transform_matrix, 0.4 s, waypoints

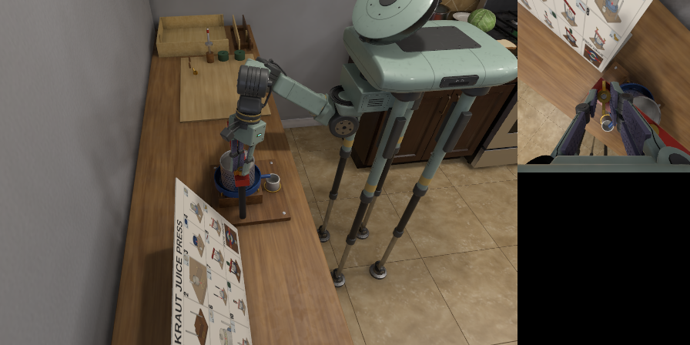R 646 326 245, 15 15 -98, 64 -77 -2, 20. Base. Camera 706 1000 907, -11 -69 -71, -99 15 1
matrix: 0.751 0.643 0.149 0.646 0.626 -0.766 0.147 0.326 0.209 -0.017 -0.978 0.245; gripper: 0.020
base: 0.000 0.000 0.000

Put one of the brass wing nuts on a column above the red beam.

matrix: 0.753 0.643 0.141 0.645 0.626 -0.766 0.148 0.326 0.203 -0.024 -0.979 0.244; gripper: 0.048
